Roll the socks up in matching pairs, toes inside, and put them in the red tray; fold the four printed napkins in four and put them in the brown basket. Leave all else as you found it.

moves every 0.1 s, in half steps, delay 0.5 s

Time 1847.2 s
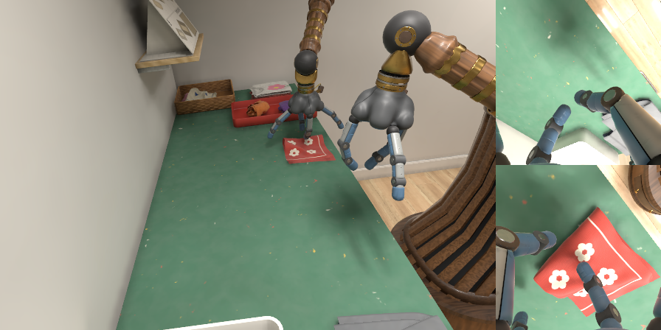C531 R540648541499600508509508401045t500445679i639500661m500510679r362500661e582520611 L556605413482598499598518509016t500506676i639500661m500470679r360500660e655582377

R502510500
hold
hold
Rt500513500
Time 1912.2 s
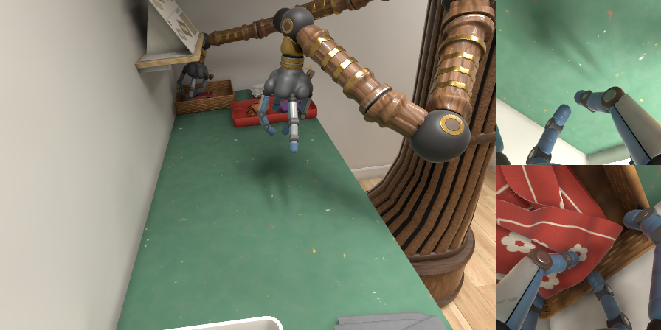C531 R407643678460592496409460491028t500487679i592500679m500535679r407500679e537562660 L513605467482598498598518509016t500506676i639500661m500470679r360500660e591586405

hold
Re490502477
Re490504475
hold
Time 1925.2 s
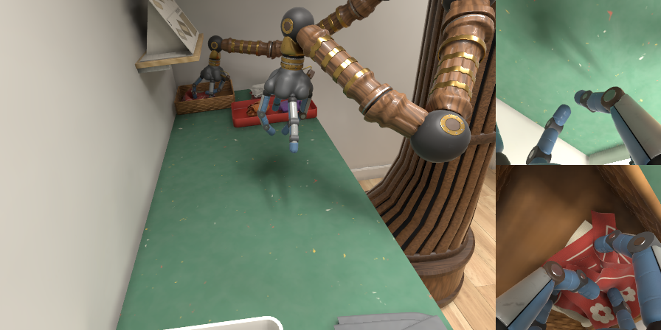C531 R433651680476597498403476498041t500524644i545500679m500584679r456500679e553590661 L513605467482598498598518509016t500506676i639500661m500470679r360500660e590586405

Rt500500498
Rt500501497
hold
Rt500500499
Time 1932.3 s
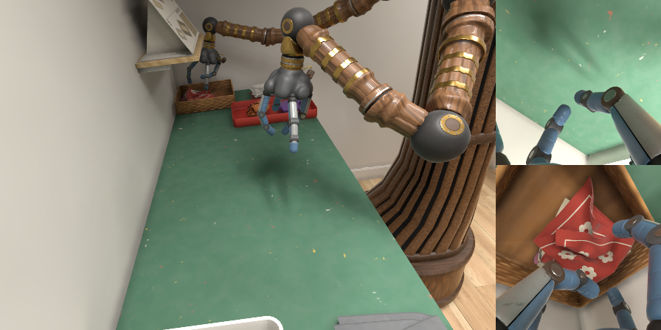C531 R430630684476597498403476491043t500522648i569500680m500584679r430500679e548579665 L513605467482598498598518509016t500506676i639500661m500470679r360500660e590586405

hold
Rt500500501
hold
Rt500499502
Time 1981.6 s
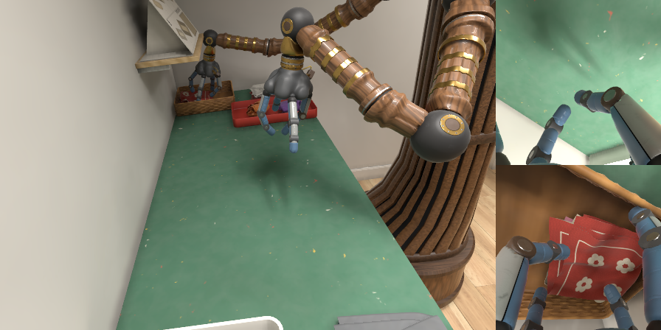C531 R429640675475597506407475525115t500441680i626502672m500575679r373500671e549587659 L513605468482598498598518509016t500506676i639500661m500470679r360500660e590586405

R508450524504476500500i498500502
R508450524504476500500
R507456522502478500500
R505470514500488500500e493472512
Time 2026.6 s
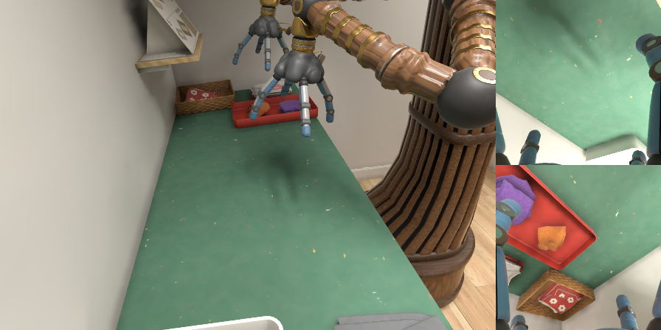C531 R504590597479598498403479491196t500391679i646500657m500610679r354500658e558541693 L520595468482598498598518509196t500610679i646500657m500390679r354500657e593560391

hold
hold
hold
hold
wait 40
done
